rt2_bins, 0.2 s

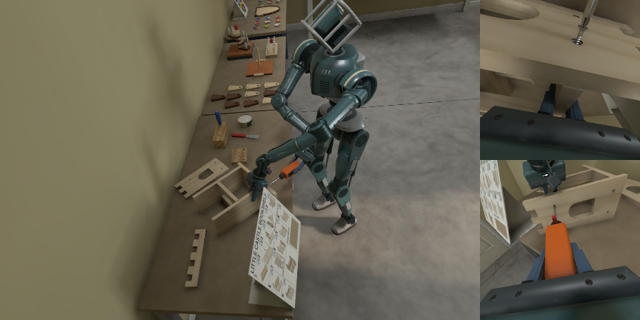R 412 183 107, 88 18 -45, 21 -98 0, 42. L 680 243 106, 49 11 -86, -20 98 1, 18. Base. Camera 969 1292 1386, -19 -71 -68, -90 40 -17

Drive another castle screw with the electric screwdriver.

0 129 128 128 128 128 128 180 128 127 128 127 128 130 255 128 128 128
